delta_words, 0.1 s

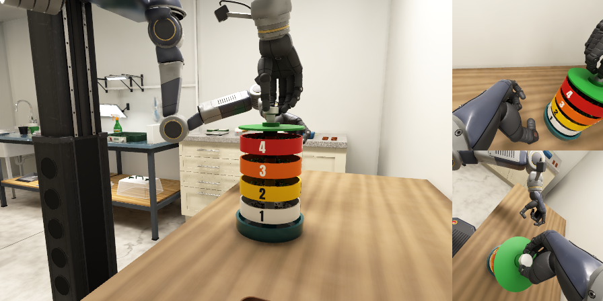R 91 4 576, -11 97 -20, 47 22 85, 23, tips 16 28 124, 21 66 126, 3 66 126, -12 59 122, -28 61 109. L 158 108 732, -27 71 -65, -93 0 38, 29, tips 16 -16 107, 16 -77 108, 6 -43 74, -10 -40 66, -22 -40 59. Base. Camera 268, 0 16 99, 100 1 0

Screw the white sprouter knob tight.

R right 1 down 1 cw 25 close 15t503529489i499481494m501490497r500501500l500500500 L right 0 open 1t500500500i500500500m500500500r500500500l500500500 B500500500
